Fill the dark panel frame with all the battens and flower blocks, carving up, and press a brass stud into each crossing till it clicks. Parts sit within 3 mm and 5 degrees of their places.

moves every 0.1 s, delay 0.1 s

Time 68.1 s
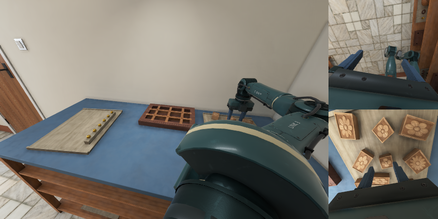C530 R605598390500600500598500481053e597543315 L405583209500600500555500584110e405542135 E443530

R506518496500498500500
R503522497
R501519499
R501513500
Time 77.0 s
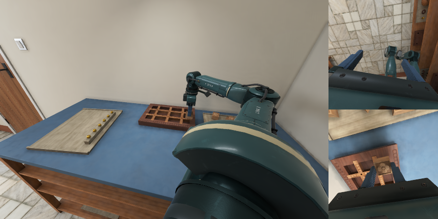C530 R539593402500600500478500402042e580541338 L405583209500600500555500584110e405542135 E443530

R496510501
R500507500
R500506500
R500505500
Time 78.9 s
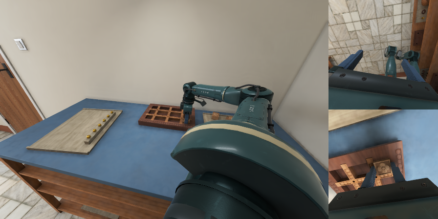C530 R537606403500600500478500402042e578541340 L405583209500600500555500584110e405542135 E443530

R500501500500500500510
R499501500500500500508
hold
R500500500
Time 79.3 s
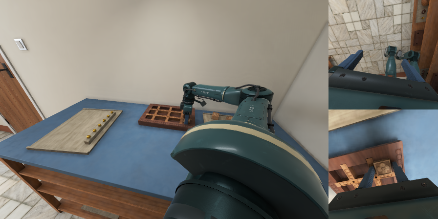C530 R537607403500600500478500402050e578541340 L405583209500600500555500584110e405542135 E443530

R500493500
R500482500
R506474499500499500535e505502496
R518473496500496500500e511503491
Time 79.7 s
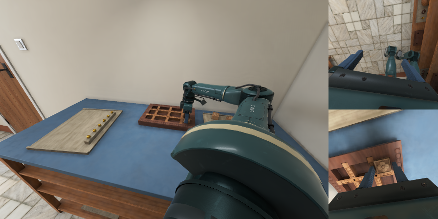C530 R536603403500600500478500402050e578541340 L405583209500600500555500584110e405542135 E443530

R534476492500493500500
R550481487500491500500
R559487484499489500500
R562490484499488500500
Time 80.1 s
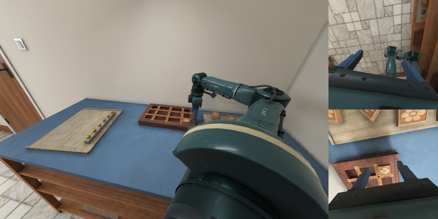C530 R550593399500600500487500401081e586540332 L405582209500600500555500584110e405542136 E443530

R563493484500488500500e522498469
R564496484500489500500e519501470
R564499484500488500500e515500474
R564500484500488499500e512498477
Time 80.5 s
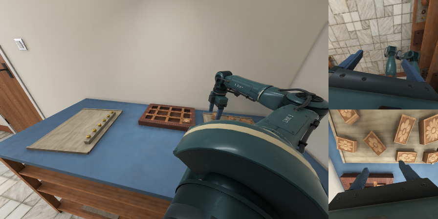C530 R577590392499600500505500400085e595539319 L405583209500600500555500584110e405542136 E443530

R564501484500488499500e510500478
R564503483500488500500e508502482
R563506484500488500500e505502488
R561509485500489500500e502503493
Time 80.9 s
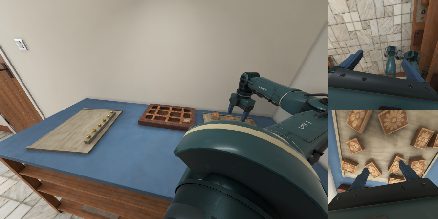C530 R605590385500600500522500403085e599539310 L405583209500600500555500584110e405542136 E443530

R553512487500490500500e500505498
R543515490500492499500e499506502
R529515494500494499500
R514514497
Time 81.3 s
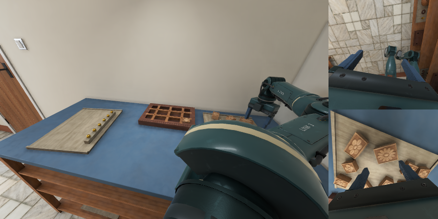C530 R628595379499600500536500407085e600541309 L405582209500600500555500584110e405542136 E443530

R504510500
hold
hold
hold
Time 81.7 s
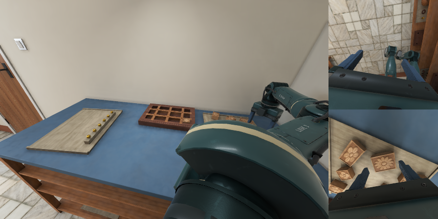C530 R631599378500600500539500408085e600543310 L405583209500600500555500584110e405542135 E443530

R500500500
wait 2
R499505499
R499511498
R500516498500501500500
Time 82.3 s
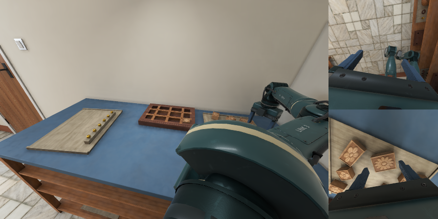C530 R631600378500600500538500408085e600543309 L405583209500600500555500584110e405542136 E443530

R500517499
R500515500
R500510500
hold
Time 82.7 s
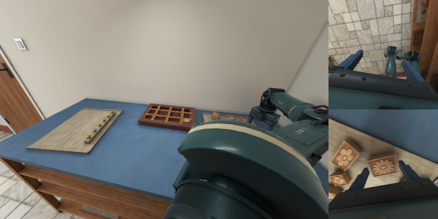C530 R631607377500600500538500407085e600546309 L405582209500600500555500584110e405542135 E443530

R500501500
R500500500500500500480
hold
hold
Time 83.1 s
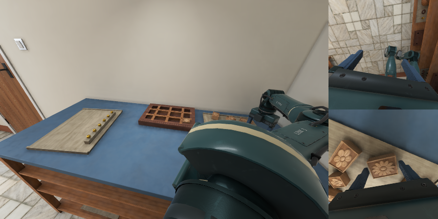C530 R631608377500600500538500407082e600546309 L405583209500600500555500584110e405542136 E443530

hold
hold
hold
R500491500
R500481500
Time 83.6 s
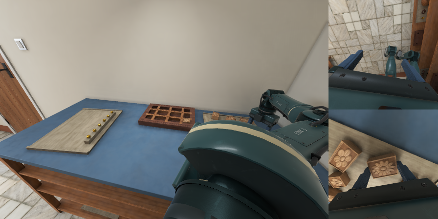C530 R631608377500600500538500407074e600546309 L405583209500600500555500584110e405542135 E443530

R500473500
R498471501500499500500e500490499
R489479505500497500500
R476489510500494500500
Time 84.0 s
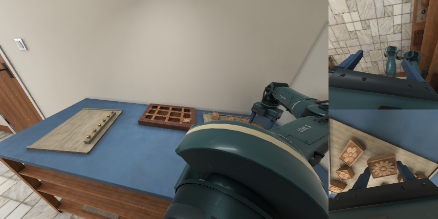C530 R631598378500600500538500408074e600542309 L405583209500600500555500584110e405542136 E443530

R459494517500490500500
R447496522500487500500
R441497524500485500500e494499515
R439498525500485501500e491503520
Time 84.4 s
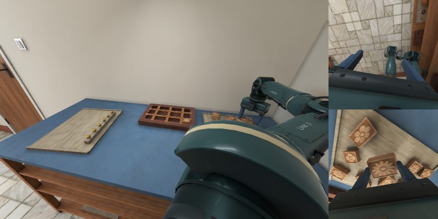C530 R615594384501600500550500414074e599540310 L405583209500600500555500584110e405542136 E443530

R438498525500484501500e489504522
R439498525500484500500
R439499526500485500500
R439500526500485500500
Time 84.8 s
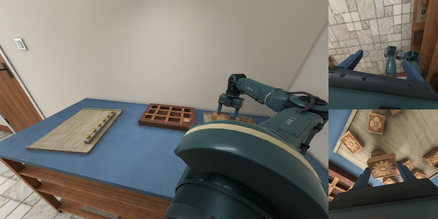C530 R589593395500600500569500428074e595540320 L405582209500600500555500584110e405542136 E443530

R439500525500484501500e476505532
R439500525500484501500
R439500526500485500500
R439501526500485500500
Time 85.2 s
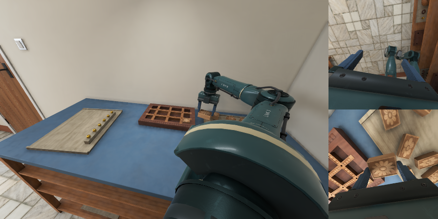C530 R563593406500600500584500446074e584541334 L405582209500600500555500584110e405542136 E443530

R439501525501485500500
R440501525501485500500
R447502522500487500500
R456503519500489500500
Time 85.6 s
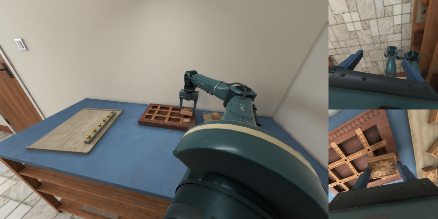C530 R536594417500600500594500466074e566543348 L405582209500600500555500584110e405542135 E443530

R469503514501492500500
R480504508501495501500
R491505504
R498506501500499500500
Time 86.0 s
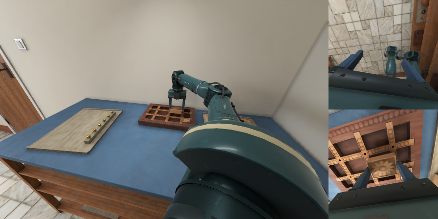C530 R522595423500600500597500478074e552544354 L405582209500600500555500584110e405542135 E443530

R501506500
R500505500
R500503500
hold
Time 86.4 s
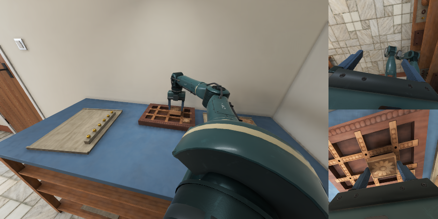C530 R521598424500600500598500479074e551545355 L405582209500600500555500584110e405542135 E443530

hold
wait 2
R500504500
R501509500
R501511500
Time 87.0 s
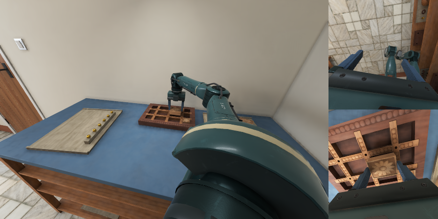C530 R521598424500600500598500479074e551545355 L405582209500600500555500584110e405542135 E443530

R500511500
R500512500
R500513500
R500508500
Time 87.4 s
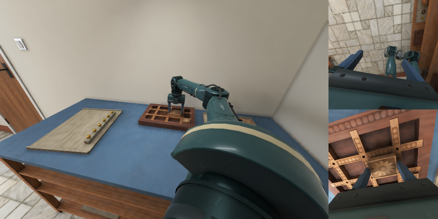C530 R522604424500600500598500479074e551546355 L405582209500600500555500584110e405542136 E443530

hold
hold
R500500500500500500510
R500500500500500500508
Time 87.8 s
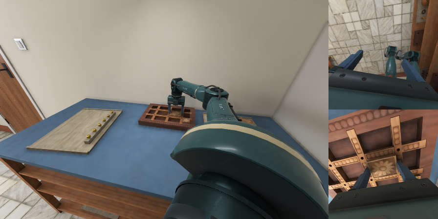C530 R522606424500600500598500479074e551547355 L405582209500600500555500584110e405542136 E443530

hold
hold
R500494500
R500483500
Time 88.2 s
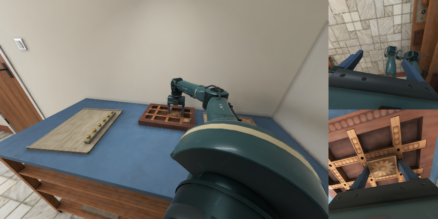C530 R521606424500600500598500479082e551547355 L405582209500600500555500584110e405542136 E443530

R507475499501501500503
R518474496502502500500
R535478494503504499500
R550482491504506499500
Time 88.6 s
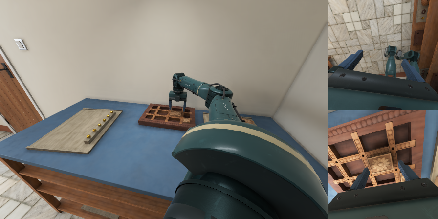C530 R525597423500600501597500477082e556545353 L405582209500600500555500584110e405542136 E443530

R561486489505507499500
R565490488506507498500e544496472 Le499500500
R565493488505507498500e540498471
R565495488505507498500e535498470
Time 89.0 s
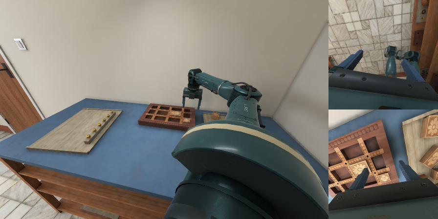C530 R549590419503600509595500468085e574541343 L405582209500600500555500584110e405542136 E443530

R566497488505508498500e531498470
R566499488505508497500e526499472
R566500489505507497500e522499474
R566500488505507497500e520501473
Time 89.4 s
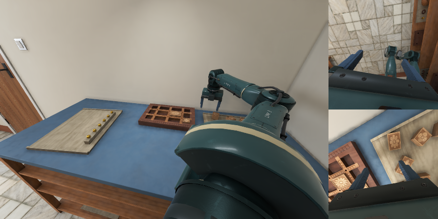C530 R577590413507598516591500457085e587541330 L405583209500600500555500584110e405542135 E443530

R566502488505507498500 Le499501501
R565504488505507497500
R564506488505507497500
R563508488505507497500
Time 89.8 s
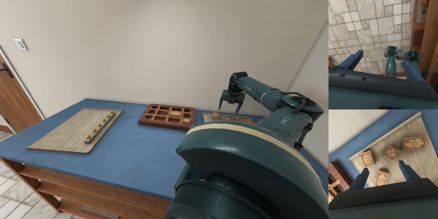C530 R606590408513597522586500448085e594542321 L405583209500600500555500584110e405542135 E443530

R557511490505507497500
R546513492504506497500
R530514495
R515513498501502499500
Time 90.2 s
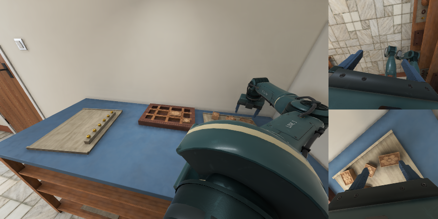C530 R630595403519594527580500440085e596543317 L405582209500600500555500584110e405542135 E443530

R505510500501501499500
hold
hold
hold
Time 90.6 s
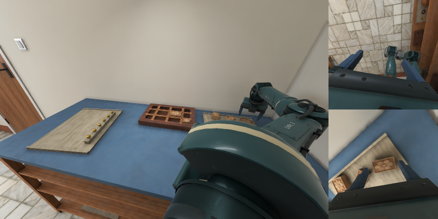C530 R634599403521594527579500439085e596545317 L405582209500600500555500584110e405542135 E443530

hold
hold
R501509500
R501518501500499500500
R500520502
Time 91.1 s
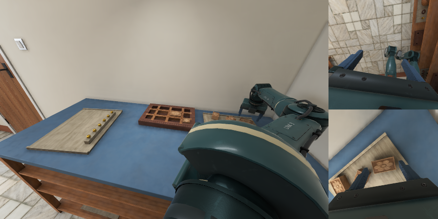C530 R634601403521594527579500439085e596546317 L405583209500600500555500584110e405542136 E443530

R500516501
R500509500e499509500
Re500505501
hold
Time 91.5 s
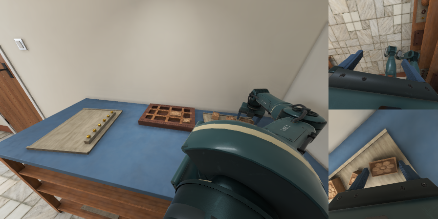C530 R634607403521594528580500440085e596549317 L405583209500600500555500584110e405542135 E443530

R500499500500500500480
hold
hold
hold
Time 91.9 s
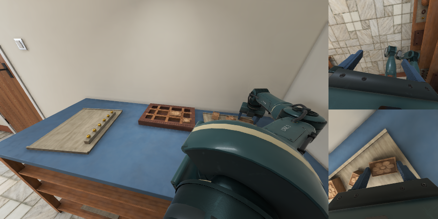C530 R634607403521594528580500440074e596549317 L405582209500600500555500584110e405542135 E443530

hold
hold
R500491500
R500482500
R500474500
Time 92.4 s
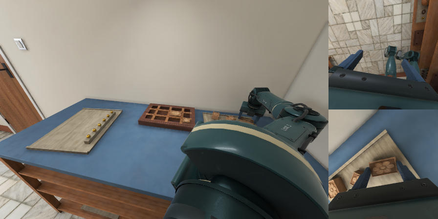C530 R634604403521594528580500440074e596548317 L405582209500600500555500584110e405542135 E443530

R498472500
R489479503500499500500
R477489508500497500500
R461495514500495500500e499498503
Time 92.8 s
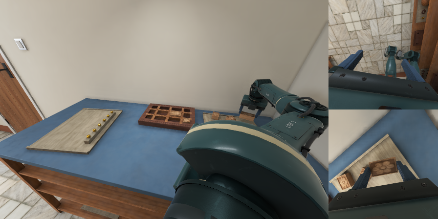C530 R631595404520594528581500441074e596544317 L405582209500600500555500584110e405542136 E443530

R448496518500494500500e498500506
R441497520500493500500e494499510
R440498520499493500500e491498515
R440498520499493500500e488499519
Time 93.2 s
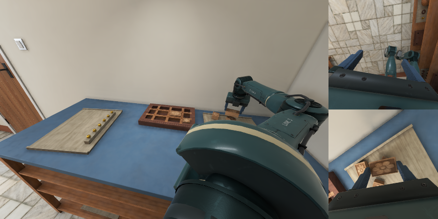C530 R609593412518594529586500448074e595543319 L405582209500600500555500584110e405542136 E443530

R438498521500493500500e486499520
R438499520500493500500e484500522
R439500520500493501500
R439500521500493501500
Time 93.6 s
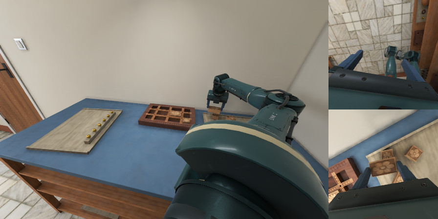C530 R583593421515594531591500457074e589542328 L405582209500600500555500584110e405542135 E443530

R439500521501493500500
R440500520501493500500
R439500520500493500500
R440501521500493500500
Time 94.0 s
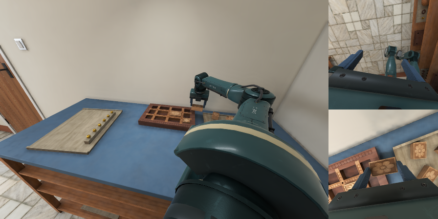C530 R556593430511594532594500467074e578542339 L405583209500600500555500584110e405542135 E443530

R441502520500493500500
R448502517500494500500
R455502515500495500500
R468503511501497500500
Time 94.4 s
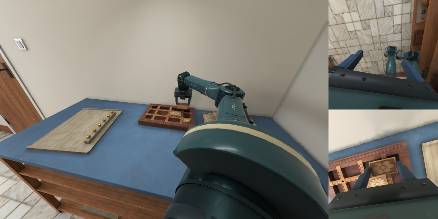C530 R533594438508594533597500476074e562543350 L405583209500600500555500584110e405542135 E443530

R480504507501498500500
R492505503
R497506501
R500506500
